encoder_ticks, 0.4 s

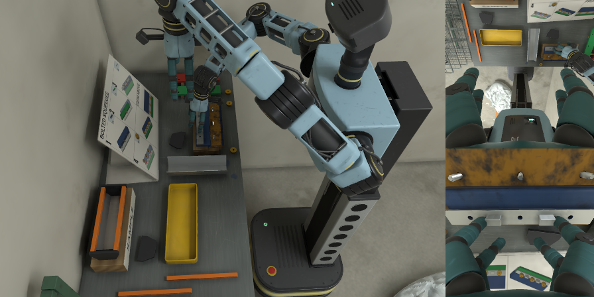R joints 72 63 -94 110 -115 67 142, 471 -269 72, 21 -1 -98, 0 100 -1, 91, tips 19 -53 131, 19 54 131, -19 30 131, -19 -31 132. L joints 137 -6 -112 34 -41 115 -48, 475 17 544, 0 0 -100, 0 -100 0, 112, tips 19 66 131, 19 -66 131, -19 -66 131, -19 66 131. Torso joints 788. Base. Camera 417 682 1125, -4 -60 -80, -100 5 1
2870,2767,977,3300,738,2809,3667,91,19,-53,131,19,54,131,-19,30,131,-19,-31,132,3612,1978,771,2432,1578,3359,1497,112,19,66,131,19,-66,131,-19,-66,131,-19,66,131,788,0,0,2048

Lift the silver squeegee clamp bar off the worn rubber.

2870,2767,977,3300,738,2810,3667,104,19,-61,131,19,62,130,-19,53,132,-19,-53,132,3612,1978,771,2432,1578,3359,1497,112,19,66,131,19,-66,131,-19,-66,131,-19,66,131,788,0,0,2048
